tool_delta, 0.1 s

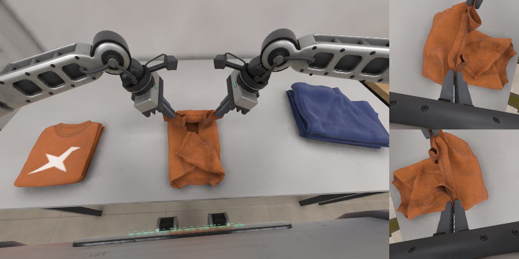R 79 330 299, -40 91 7, 5 -5 100, 4. L -73 329 292, 39 92 9, 10 5 -99, 5. Base. Head -4 55. Camera 1273, 0 82 58, 100 0 0

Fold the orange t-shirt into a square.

R500501500500500500502 L500499500500500500502 B473500500 E500500
